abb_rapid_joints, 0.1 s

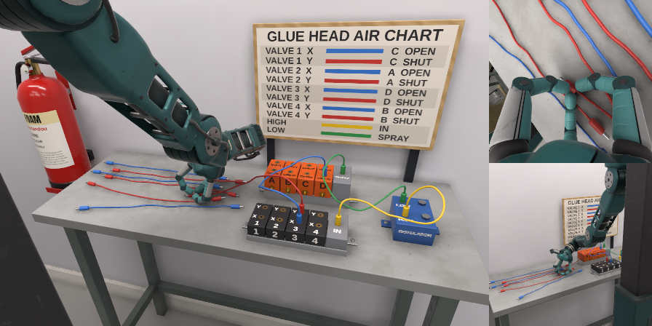R joints 5 33 41 61 -106 63, 470 124 5, -16 45 -88, 32 -82 -48, 12, tips 0 -11 135, 15 9 135, -12 7 136. Torso joints 766. Base. Camera -190 -325 534, 80 35 -48, 37 -93 -5
MoveAbsJ [4.8,32.6,40.6,61.1,-106.5,63.4], vmax, fine, tool0;
g_MoveTo 11.6;
Set_thumb [0.0,-10.5,134.7];
Set_index [15.2,8.8,135.3];
Set_middle [-12.3,7.1,135.8];
Set_torso [765.6];
Set_base [0.0,0.0,0.0];

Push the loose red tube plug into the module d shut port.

MoveAbsJ [4.7,33.6,37.1,60.5,-105.3,61.8], vmax, fine, tool0;
g_MoveTo 11.9;
Set_thumb [0.0,-9.9,136.2];
Set_index [16.4,9.3,135.8];
Set_middle [-11.8,7.1,135.7];
Set_base [0.1,0.0,0.0];
